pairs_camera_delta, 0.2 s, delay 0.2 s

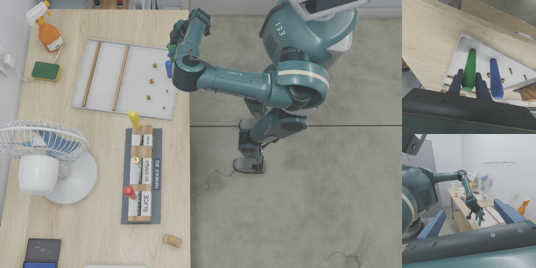R 136 -645 1228, -43 87 -23, -87 -47 -15, 110. L -115 -319 1425, -53 31 79, 10 95 -30, 27. Base. Camera 2235, 3 -32 -95

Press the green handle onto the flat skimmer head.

L: position x=+0 y=-2 z=-7 grip=-27 | base forward=+0 left=+0 turn_left=+0.0
